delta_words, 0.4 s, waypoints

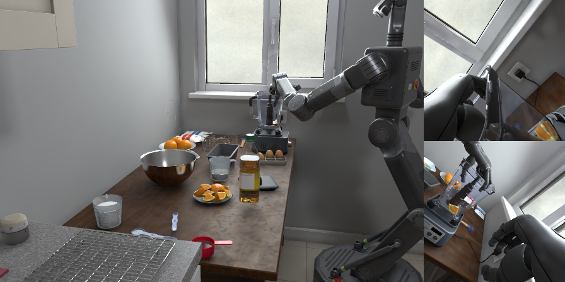R 658 356 2175, -38 89 26, -87 -44 21, 31, tips 15 23 124, 21 70 126, 4 70 125, -13 71 121, -27 72 109. L 358 359 2144, -16 89 43, -29 37 -88, 59, tips 15 -8 124, 24 -82 125, 7 -82 125, -10 -41 65, -21 -40 59. Base. Camera 653, 0 26 96, 100 1 0

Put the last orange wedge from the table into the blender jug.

R right 0 close 1t500500500i500500500r500499500l500500500 L right 1 up 151 near 7 tipaway 0 close 3t500497500i500500500m500500500r500500500l500501501 B500500500
